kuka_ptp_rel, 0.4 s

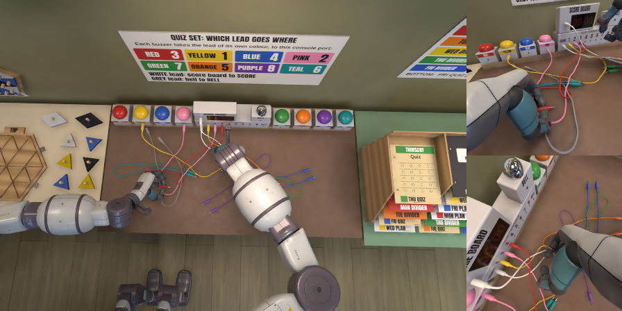R joints 95 64 -87 100 74 -68 135, 737 -351 110, 24 62 -74, 4 -77 -63, 10, tips 24 37 133, 26 80 136, 9 55 93. L joints 80 31 -96 114 14 -63 112, 598 -107 -1, 3 -43 -90, -100 -6 0, 2, tips 25 -38 133, 28 -66 136, 8 -55 92. Torso joints 492. Base. Camera 469 -406 1236, 22 0 -98, 3 -100 1

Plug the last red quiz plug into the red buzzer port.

R: PTP_REL {A1 -0.01, A2 -0.04, A3 -0.01, A4 -0.07, A5 0.02, A6 0.00, A7 -0.03}
R: GRIP(10.2)
L: PTP_REL {A1 0.00, A2 -0.01, A3 0.00, A4 -0.06, A5 0.03, A6 0.04, A7 -0.01}
L: GRIP(0.0)
L: SET_thumb({thumb_x 1.4, thumb_y -11.4, thumb_z -4.2})
L: SET_index({index_x 0.5, index_y 5.5, index_z -4.2})
L: SET_middle({middle_x 1.1, middle_y 0.0, middle_z -4.1})
